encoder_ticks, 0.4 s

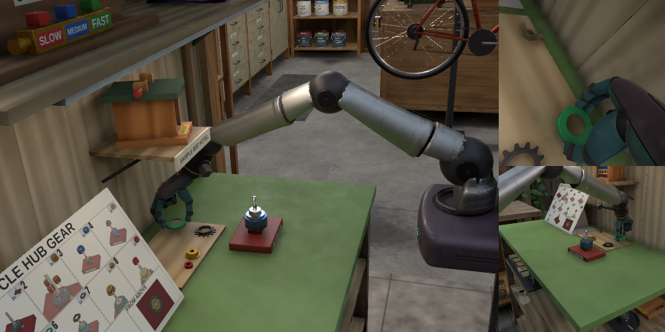R joints -1 63 -3 51 35 37 -53, 787 71 40, 1 1 -100, 86 51 1, 51, tips 15 12 124, 24 78 126, 6 77 125, -10 41 59, -21 41 54. Torso joints 672. Base. Camera 157 1264 770, 30 -87 -40, -95 -29 -7
2036,2761,2017,2629,2444,2471,1449,51,15,12,124,24,78,126,6,77,125,-10,41,59,-21,41,54,672,0,0,2048

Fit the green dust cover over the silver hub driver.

2125,2552,2115,2937,2482,2382,1295,37,15,18,124,24,75,125,6,75,124,-10,41,58,-21,41,53,672,0,0,2048
